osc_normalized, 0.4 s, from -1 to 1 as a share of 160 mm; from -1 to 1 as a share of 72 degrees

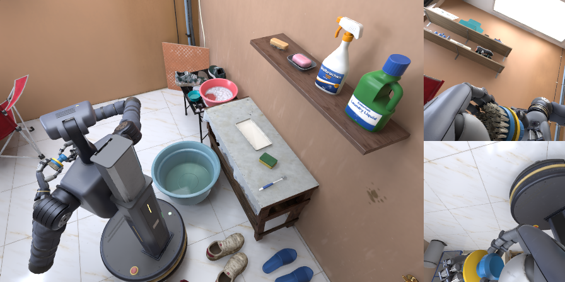R 470 -69 730, 1 100 -1, -28 0 -96, 37, tips 16 21 124, 24 71 125, 6 74 126, -10 41 57, -22 41 52. L 469 -7 728, -1 -100 0, -75 1 -67, 57, tips 17 -11 125, 22 -83 125, 4 -83 126, -12 -78 122, -27 -80 110. Base. Camera -660 338 1847, 29 -59 -76, -90 -43 -1

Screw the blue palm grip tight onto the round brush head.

[-0.007, 0.000, 0.000, -0.003, 0.646, -0.006, 0.57, 0.001, 0.026, -0.008, -0.001, -0.020, -0.007, -0.006, -0.020, -0.009, -0.006, 0.007, -0.007, 0.000, 0.000, 0.000, 0.000, -0.001, 0.001, 0.005, -0.648, 0.001, 0.13, -0.014, -0.014, -0.002, -0.001, 0.008, -0.001, 0.001, 0.001, -0.004, 0.000, 0.000, 0.000, 0.000, 0.000, 0.000, 0.000, 0.000, 0.000]
